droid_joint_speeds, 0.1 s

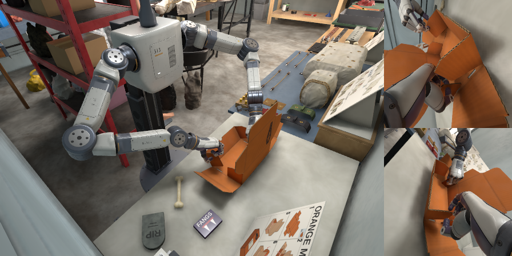R joints 51 57 -81 117 38 -27 1, 496 -122 853, 43 7 -90, 33 92 23, 13, tips 17 28 106, 18 67 108, 7 44 74, -9 40 66, -21 39 59. L joints 66 43 -96 94 63 -20 -42, 589 102 816, 59 -1 -81, 1 100 0, 0, tips 17 -37 106, 20 -51 107, 6 -46 61, -10 -43 56, -22 -41 51. Torso joints 708. Base. Camera 838 -639 1555, -51 56 -65, 77 64 -5

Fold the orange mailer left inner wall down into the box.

[0.01, -0.01, 0.00, -0.01, 0.01, 0.00, 0.00, 0.89, 0.001, -0.010, 0.010, 0.001, 0.008, 0.011, 0.000, 0.000, 0.011, 0.000, -0.010, 0.010, 0.000, 0.000, 0.020, 0.01, 0.00, -0.01, -0.01, 0.02, 0.01, -0.02, 1.00, 0.000, 0.000, 0.000, 0.000, 0.000, 0.000, 0.000, 0.000, 0.000, 0.000, 0.000, 0.000, 0.000, 0.000, 0.000, 0.000, 0.000, 0.000, 0.00]
